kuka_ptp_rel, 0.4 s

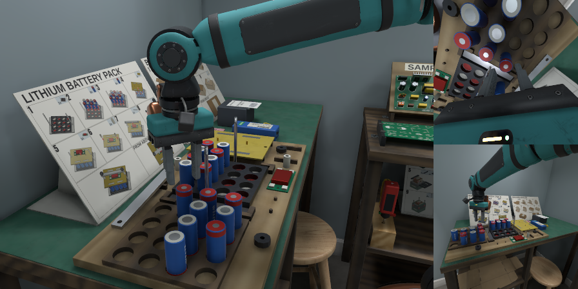R joints -23 0 104 0 76 60, 605 225 919, 0 0 -100, 61 79 0, 40. Camera 289 711 1217, 42 -83 -38, -90 -45 -1

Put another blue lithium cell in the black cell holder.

PTP_REL {A1 0.02, A2 0.42, A3 1.73, A4 0.00, A5 -2.16, A6 -0.02}
